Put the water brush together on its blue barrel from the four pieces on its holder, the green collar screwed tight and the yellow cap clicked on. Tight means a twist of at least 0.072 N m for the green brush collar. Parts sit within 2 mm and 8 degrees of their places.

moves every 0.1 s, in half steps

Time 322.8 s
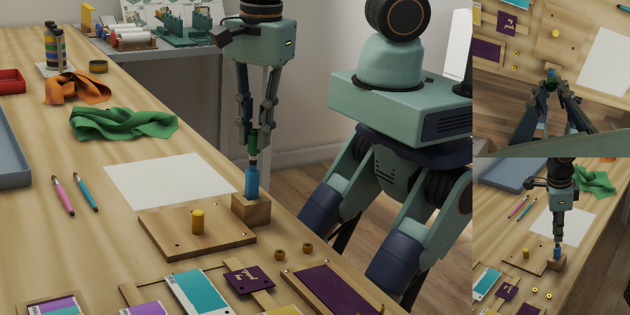C523 R511589486500600500415500552020e537477558

R500504500
hold
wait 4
R500500500502500501500
R500500500504500501500
hold
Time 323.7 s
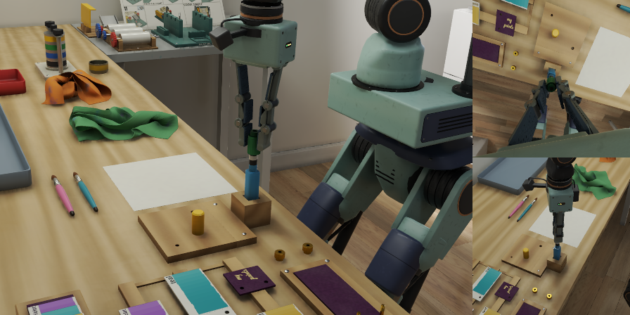C523 R511590486500600501415499552020e537477557

hold
hold
R500502500
R500506500
R500510500
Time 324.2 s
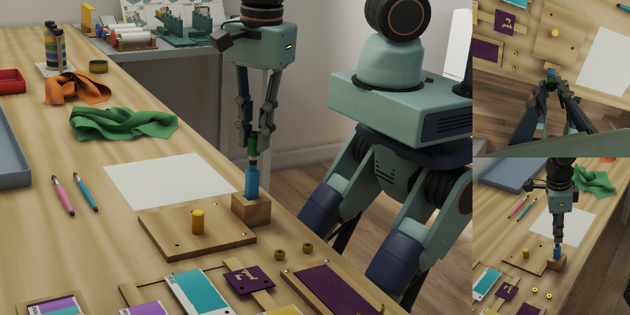C523 R511591486499600502415499552020e537477557

R500510500
R500512500
R500512500
R500510500
hold
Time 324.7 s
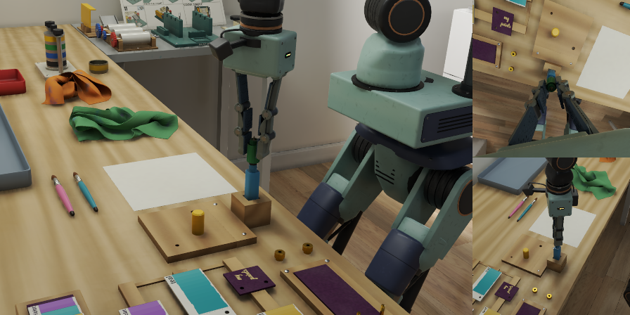C523 R511593486499600502415499552020e535478556

hold
R500500500
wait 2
R500504500
R500508500
R500510500
R500510500
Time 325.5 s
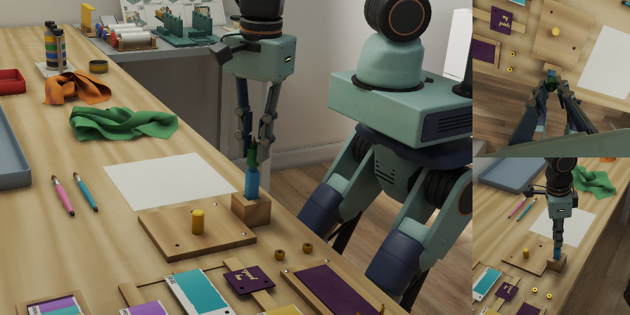C523 R511595486500600502415499552020e535479556

R499508502
R499508502
hold
hold
R500506500498522499500
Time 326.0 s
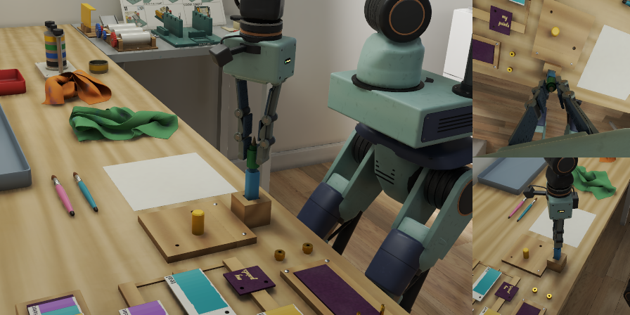C523 R511596486499600501416499554020e534479556

R500506500498550499500
R500506500498578499500
R501506498498598499500
R500506500500608500500
R500506500500608500500
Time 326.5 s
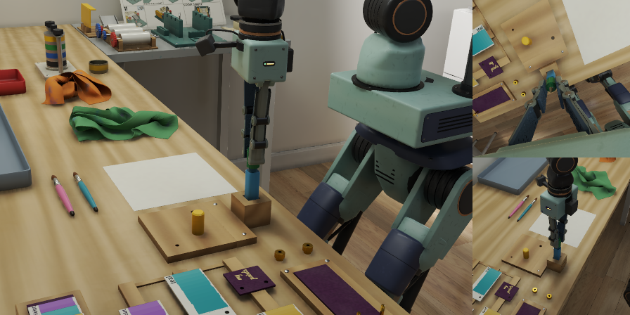C523 R511596486500600500482500598020e540476552

R500506500500610500500
R500506500500610500500
R500506500500610500500
R500506500500610500500
R500506500498610499500
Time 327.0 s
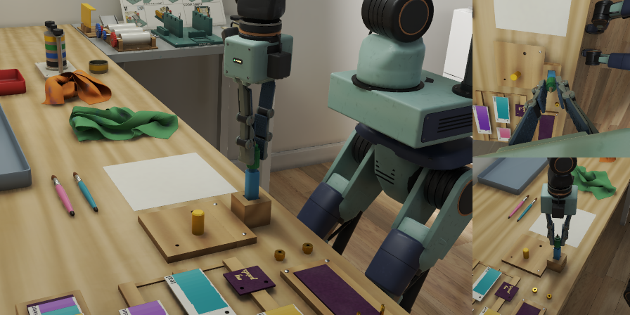C523 R511596486500600500575500566020e546474547

R500506500498612499500
R501506498501610498500
R501506498501610498500
R500506500500610500500
R502506501500610500500
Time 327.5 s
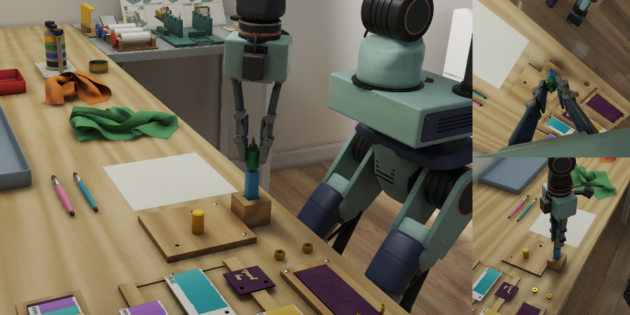C523 R511596486500600500595500470020e551473543

R500506500500612500500
R500506500500610500500
R500506500498610499500
R500506500498610499500
R500506500501610498500
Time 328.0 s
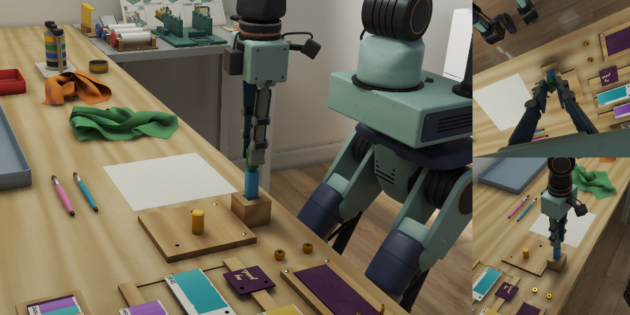C523 R511596486500600500523500403020e555473540

R500506500501608498500
R500506500500610500500
R502506501500612500500
R500506500500610500500
R500506500498612499500
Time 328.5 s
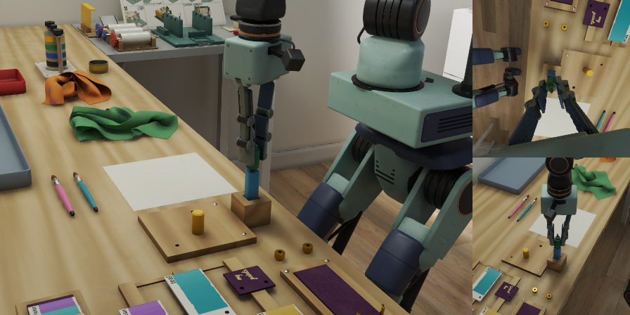C523 R511596487500600500437500423020e559473536

R500506500500610500500
R500504500500610500500
R500504500500612500500
R500504500500612500500
R500504500500610500500
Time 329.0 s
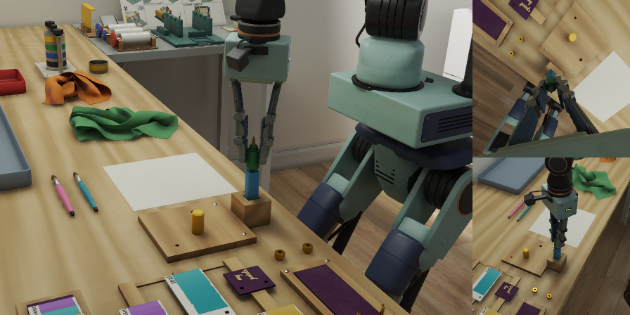C523 R511596487500600500403500524020e563473532

R500504500500606500500
R500504500500588500500
R500504500502564501500e521506478
R500504500502534501500
R500504500500512500500
